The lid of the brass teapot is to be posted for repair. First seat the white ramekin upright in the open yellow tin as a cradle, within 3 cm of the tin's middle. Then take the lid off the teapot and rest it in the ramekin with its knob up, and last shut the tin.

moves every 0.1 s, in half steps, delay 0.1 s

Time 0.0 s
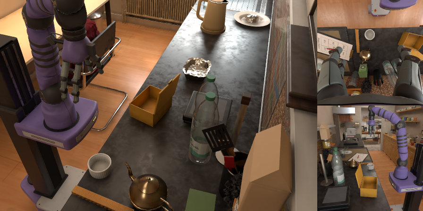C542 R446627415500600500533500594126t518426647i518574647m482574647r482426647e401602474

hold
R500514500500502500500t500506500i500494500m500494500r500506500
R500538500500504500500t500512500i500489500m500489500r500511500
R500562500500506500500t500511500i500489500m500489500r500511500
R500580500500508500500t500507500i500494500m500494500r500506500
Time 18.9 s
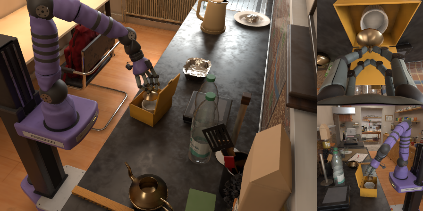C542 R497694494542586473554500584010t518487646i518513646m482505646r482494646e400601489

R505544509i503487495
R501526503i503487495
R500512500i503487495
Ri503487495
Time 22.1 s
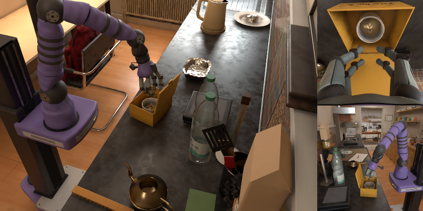C542 R499696496530593481554500584036t518474647i518525646m482526647r482475647e409602485

R524408487515500525500t500486500i500515500m500515500r500485500
R533414482514498522500
R549432470514498522500
R566452458512500521500
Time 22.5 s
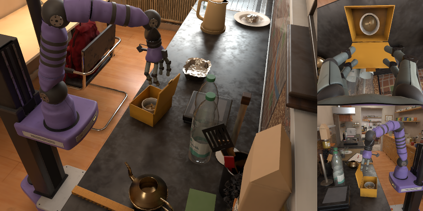C542 R505676494513599492553499585068t518458647i518542647m482542647r482458647e414603481

R572480455511500519500
R566500458508500515500
R553510468
R538512476
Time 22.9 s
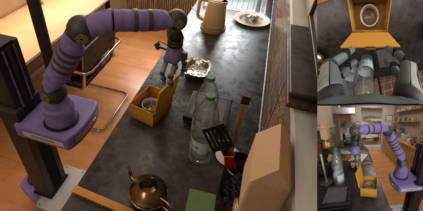C542 R518672485501600500553499585069t518457647i518543647m482543647r482458647e435613471

R520506485
R510504494
R505502498
hold
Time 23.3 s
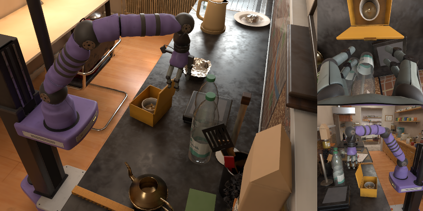C542 R523673482500600500553500585069t518457647i518543647m482543647r482458647e441617470

hold
hold
R497516501
R494532504e498500490
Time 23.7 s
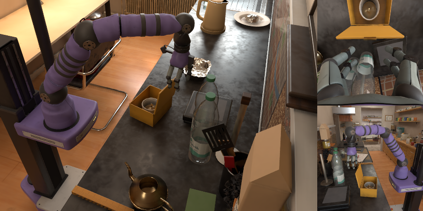C542 R524673482500600500553500585069t518457647i518543647m482543647r482458647e441617470

R487536509
R475532515
R459516527
R444502533
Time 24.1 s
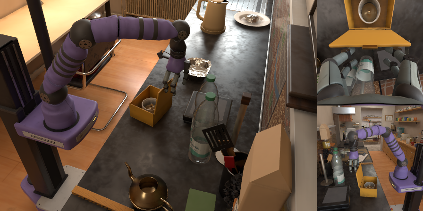C542 R519681485500600500553500585069t518457647i518543647m482543647r482458647e438616469

R436500538
R435508540
R439520540
R441528536
